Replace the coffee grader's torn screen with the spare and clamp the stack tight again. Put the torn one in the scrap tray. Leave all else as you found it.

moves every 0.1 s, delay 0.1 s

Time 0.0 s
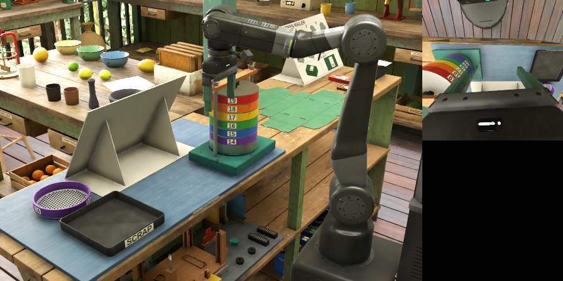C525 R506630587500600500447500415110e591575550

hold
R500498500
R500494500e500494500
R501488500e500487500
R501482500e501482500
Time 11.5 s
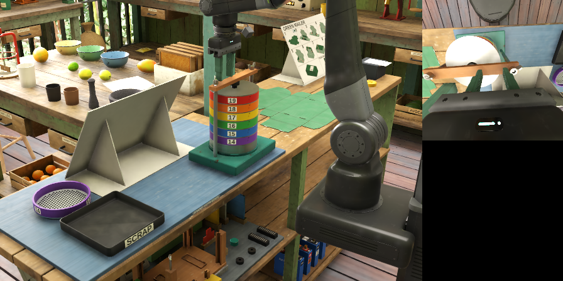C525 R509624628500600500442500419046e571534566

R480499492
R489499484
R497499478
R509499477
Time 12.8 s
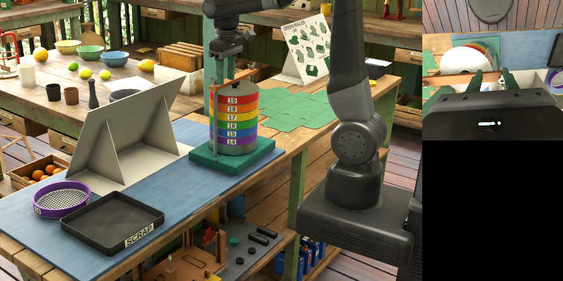C525 R511624618500600500442500419046e576532561

R493499497
R485500495
R483501496
R486500499
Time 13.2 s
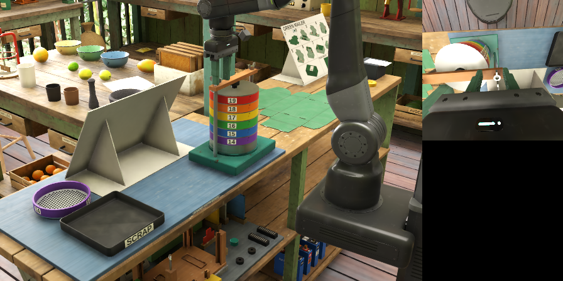C525 R506624617500600500442500419046e574533561

R493500500
R499500499
R501499499
R501499499500500500460
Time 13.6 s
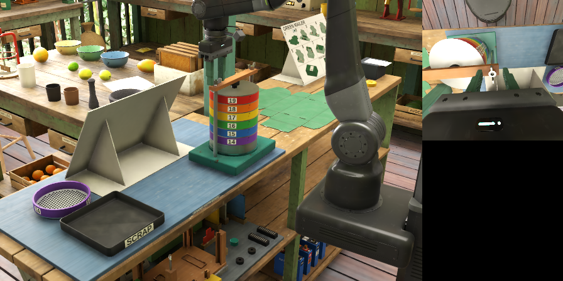C525 R503624617500600500442500419046e571533562

R501499500500500500460
R501499500500500500460
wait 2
R501500499500500500462
hold
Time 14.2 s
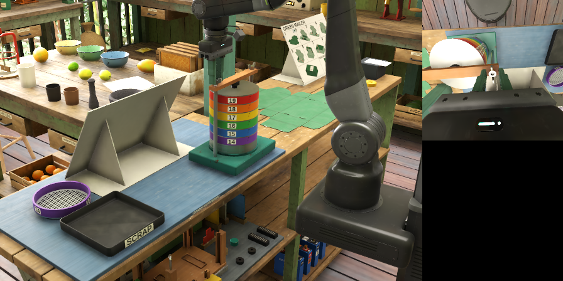C525 R504624617500600500442500419017e571533562

hold
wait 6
R501496499
R501491499
R501486499
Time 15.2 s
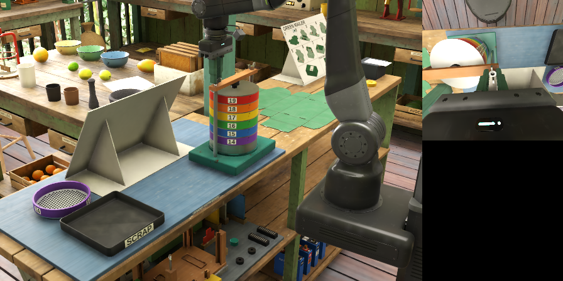C525 R504623617500600500442500419016e571533562

R499484499
R492488494500499500500
R483496488500498500500
R476507483500497500500
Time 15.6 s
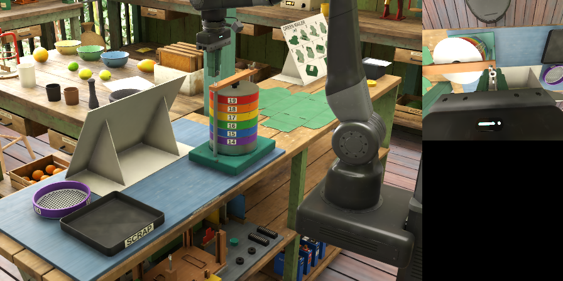C525 R501618615500600500442500418016e572533561

R472516480500496501500
R470524478500496501500
R470530477500496500500
R470536476500496500500
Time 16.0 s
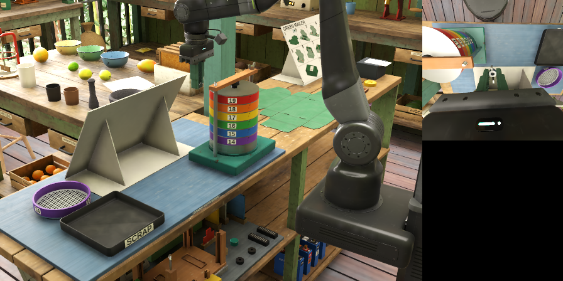C525 R488626606500600500447500415016e564535561

R471539476500496501500
R473540476500496501500
R475540477500496501500
R475541477500495501500
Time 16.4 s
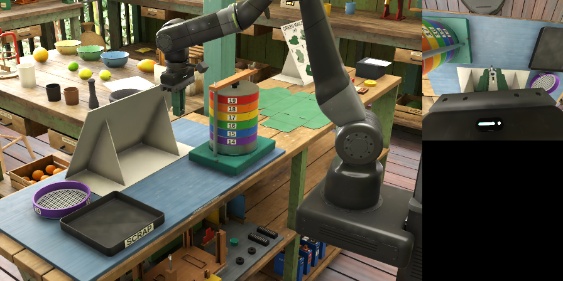C525 R475644596501600500453501412016e550540561

R476542477500495501500
R477542478500496500500
R478542478500496500500
R478542479500496501500
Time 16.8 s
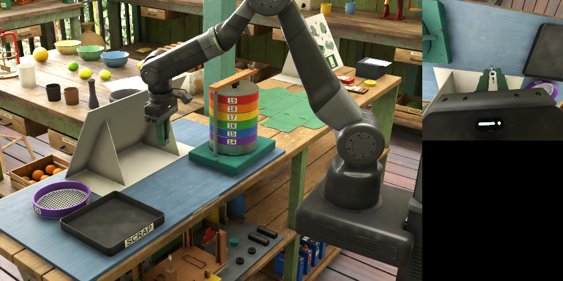C525 R464663586501600500459501409016e535549559

R479540480499496501500
R482537481499496501500
R484534484500496501500
R488530488500497501500
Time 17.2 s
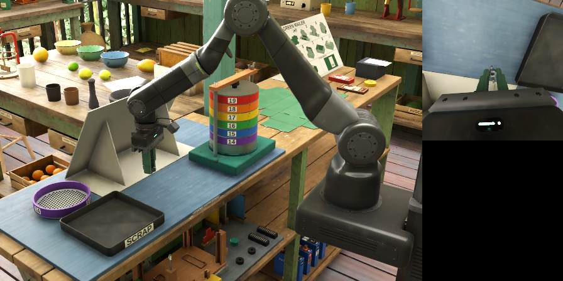C525 R454681577500600500465500406016e522559556

R492525491500498500500
R497520495
R500516499
R501511501
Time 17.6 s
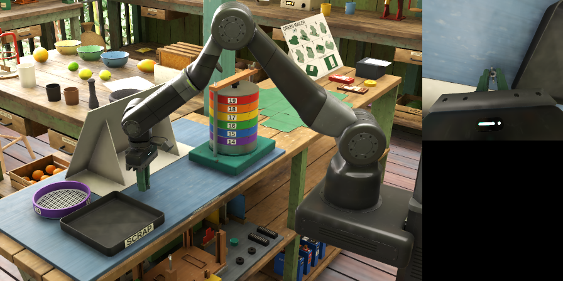C525 R451692574501600500467500406016e514567554

R502507501
R502504500
R501502500
hold
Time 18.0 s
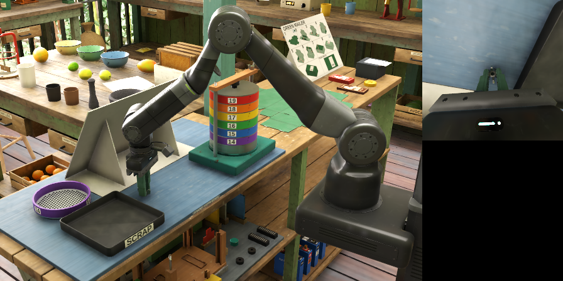C525 R451695574500600500467500406016e512569554

hold
R501500500500499501522
hold
R501500500500500500500
hold
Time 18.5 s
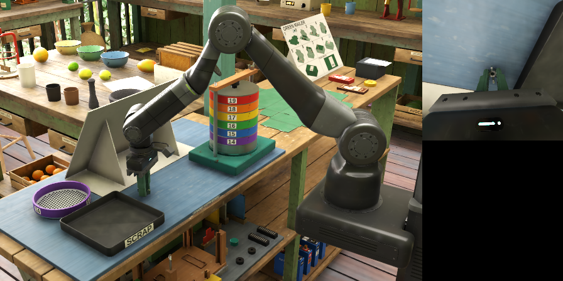C525 R451695574500600500468500405020e512570554

hold
hold
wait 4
R502498502
hold
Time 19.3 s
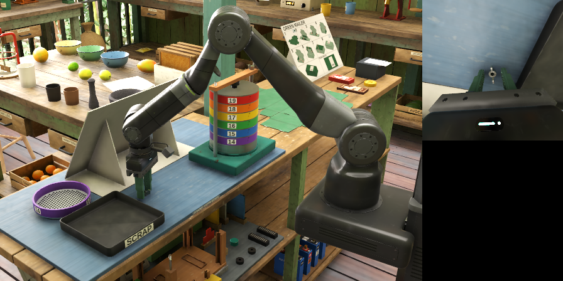C525 R451696574500600500468500405038e512570554

R501499501
hold
hold
R501494500
R502489500
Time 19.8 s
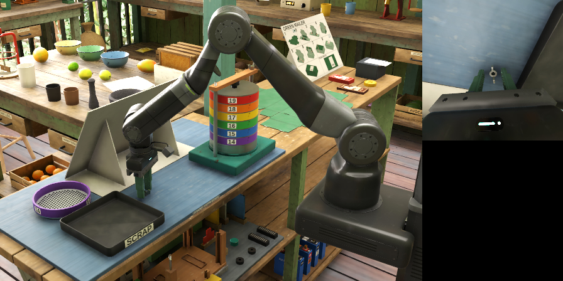C525 R451696574500600500468500405038e512570554

R502484500
R503481502
R509475512500501500500
R517470524500502500508
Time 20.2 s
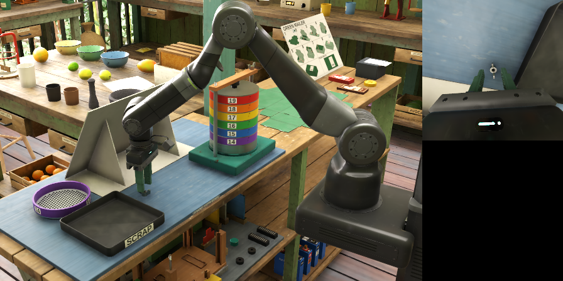C525 R451689574500600500468500405038e515566554

R523465532500502500500
R525463534500503500500
R525463534500503500500
R525464534500503500500
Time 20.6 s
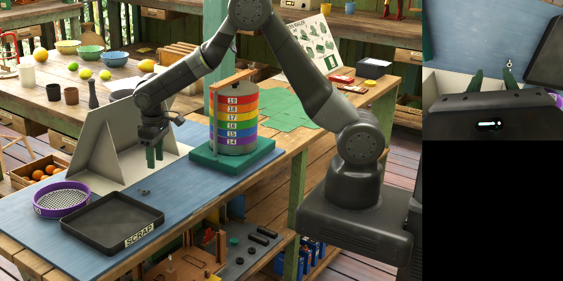C525 R460675587500600500464500407046e526556560

R525464534500503500500
R525463534500503499500
R526463534500503499500
R525463534500503500500
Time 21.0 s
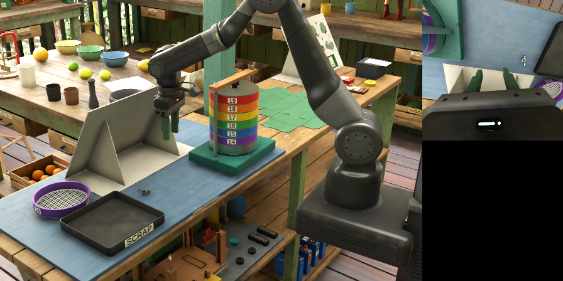C525 R471659602500600500460500408046e538548566

R525463534501504500500
R526464534501504499500
R527465534500503499500
R528466534500503500500
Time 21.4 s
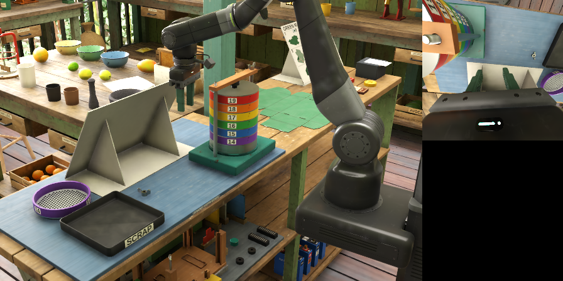C525 R482642617500600500455500411046e550542569

R531468534500503500500
R533471534500503500500
R535476535500503500500
R537478535501503499500
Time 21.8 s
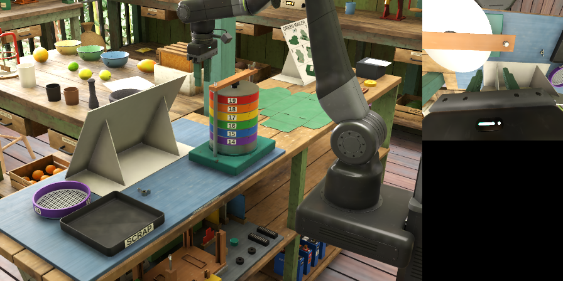C525 R495628633499600499451499413046e559539573

R538479535501503499500
R538479534500503500500
R539480534500504500500
R538480534501504500500
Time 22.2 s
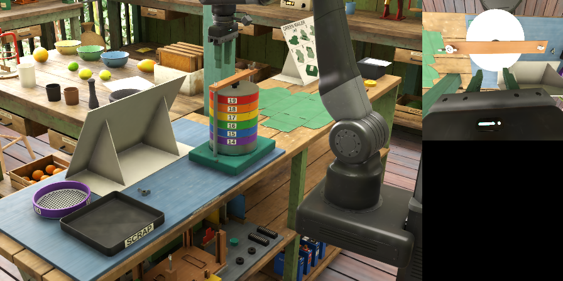C525 R511619649500600499447499415046e565538577

R535482531501503499500
R532485527500503499500
R526488522
R521491517500502500500
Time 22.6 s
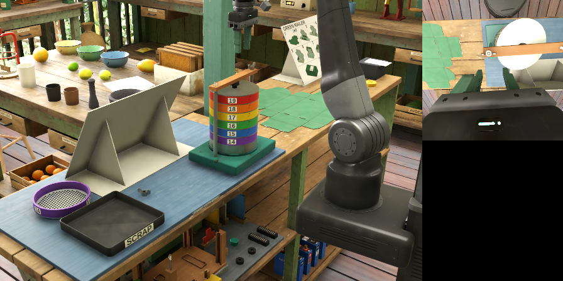C525 R527611663500600500443500418046e570538582

R512500509
R504508502
R500509498
R500506498
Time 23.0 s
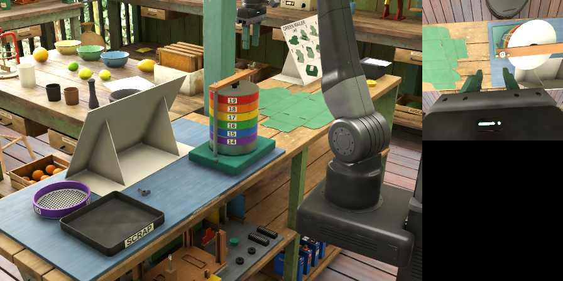C525 R533611669500600499441499419046e571539585

hold
R500500499
hold
hold
hold
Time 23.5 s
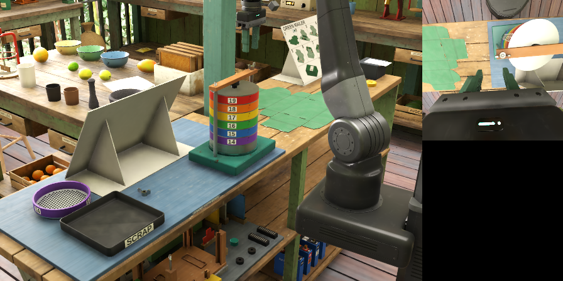C525 R532613668500600500441500419046e570539585

hold
R501499497
R500499496
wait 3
R501507499
